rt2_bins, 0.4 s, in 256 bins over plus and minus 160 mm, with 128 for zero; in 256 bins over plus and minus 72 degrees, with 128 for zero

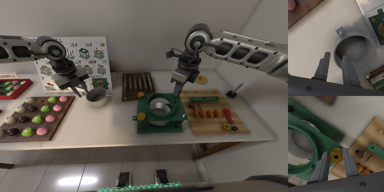R 406 -172 989, 0 0 -100, 72 -70 0, 27. L 452 273 954, 1 0 -100, 67 -74 0, 25. Base. Camera 118 -5 1294, 66 -4 -75, -6 -100 0

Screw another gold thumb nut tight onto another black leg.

0 128 128 117 128 128 116 255 128 128 128 128 128 128 197 128 128 128
